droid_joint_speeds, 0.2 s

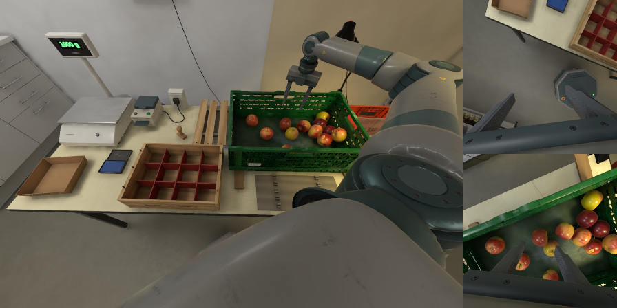R joints 78 76 -79 86 -93 89 -110, 542 -623 191, 0 0 -100, -87 -50 0, 76. L joints 96 88 -71 133 108 -108 48, 353 452 349, 0 0 -100, 0 -100 0, 128. Torso joints 704. Base. Head -29 55. Camera 117 -35 679, 51 -28 -82, -48 -88 0

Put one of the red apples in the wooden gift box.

[-0.32, -0.05, -0.09, -0.07, -0.05, -0.41, -0.01, 0.41, 0.00, 0.00, 0.00, 0.00, 0.00, 0.00, 0.00, 0.00, 0.000, 0.000, 0.000, 0.00, 0.00, 0.00]
